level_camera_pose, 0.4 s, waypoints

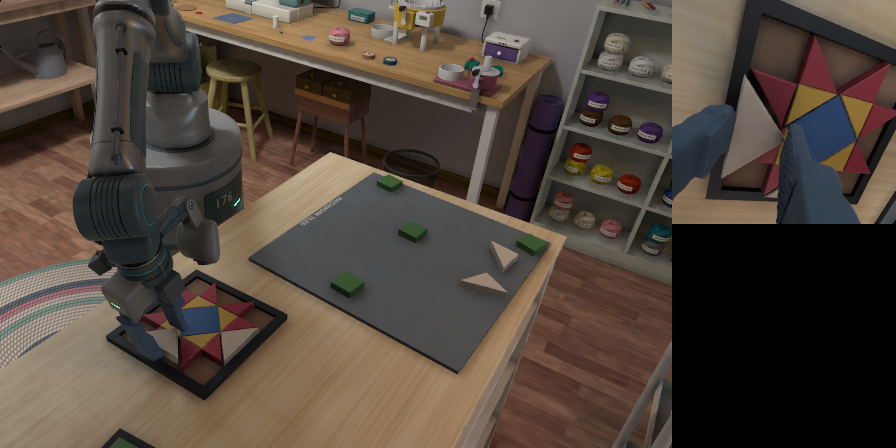R -202 621 615, 13 97 21, 51 -25 82, 40. Base. Camera 676, 4 57 82, 100 -6 0
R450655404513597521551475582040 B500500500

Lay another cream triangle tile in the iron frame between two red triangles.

R450659404513597521551475582036
